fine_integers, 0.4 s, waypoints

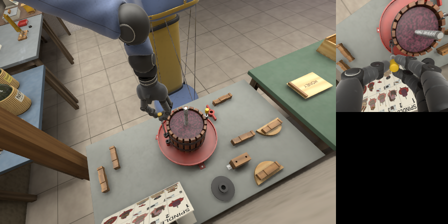R 713 -414 1090, 9 -2 -100, 61 79 4, 5, tips 0 -15 176, 15 14 178, -15 11 177. Base. Camera 1077 -493 1631, -54 18 -82, 47 88 -11
71307,-41365,108999,9873,28909,158,506,0,-1468,17577,1517,1426,17787,-1517,1149,17707,0,0,0

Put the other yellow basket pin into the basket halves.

71322,-41413,107925,9877,28906,156,0,0,338,16744,1517,-309,17038,-1517,-55,17182,-9,4,-1
